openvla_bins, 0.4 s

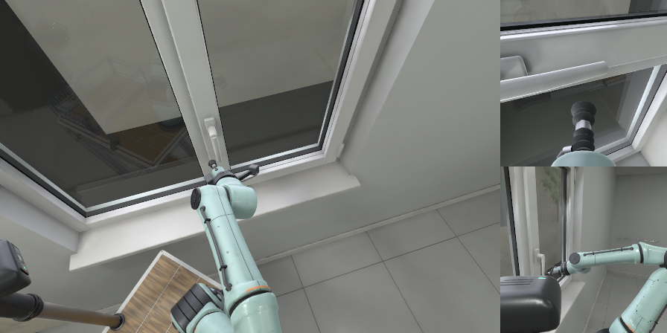R -114 -10 798, -42 -48 77, 35 70 63, 40. Camera 1987, -5 -56 -83

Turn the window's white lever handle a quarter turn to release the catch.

111 104 167 136 117 141 255
